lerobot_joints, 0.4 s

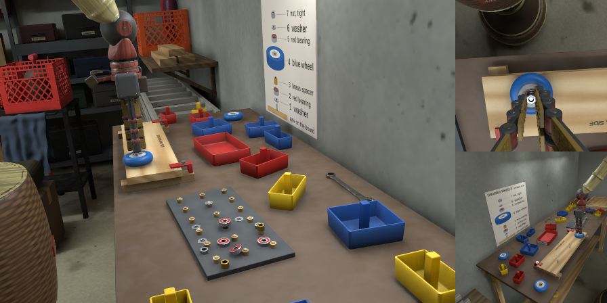R joints -9 -6 35 114 0 36 19, 431 66 93, 0 0 -100, 16 99 0, 12. Torso joints 210. Base. Camera 274 -959 387, 35 88 -31, 92 -39 -7
{"j1.pos": -9.5, "j2.pos": -5.8, "j3.pos": 35.2, "j4.pos": 113.9, "j5.pos": -0.3, "j6.pos": 36.5, "j7.pos": 18.7, "grip.pos": 9, "t1.pos": 210.1, "forward.pos": 0.0, "left.pos": 0.0, "turn_left.pos": 0.0}

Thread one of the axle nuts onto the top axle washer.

{"j1.pos": -9.4, "j2.pos": -6.0, "j3.pos": 35.4, "j4.pos": 114.1, "j5.pos": -0.1, "j6.pos": 36.2, "j7.pos": 68.0, "grip.pos": 6, "t1.pos": 210.0, "forward.pos": 0.0, "left.pos": 0.0, "turn_left.pos": 0.0}
